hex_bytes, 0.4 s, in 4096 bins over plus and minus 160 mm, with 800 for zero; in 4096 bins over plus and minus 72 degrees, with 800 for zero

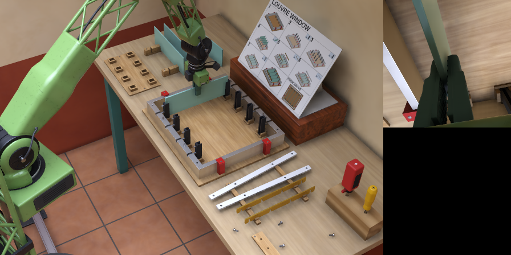R 12 1419 1686, 1 100 0, 48 -1 -88, 5. Base. Camera 1493, 0 69 73, 100 1 0

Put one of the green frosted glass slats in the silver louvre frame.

80080089E800800800FFF800800800
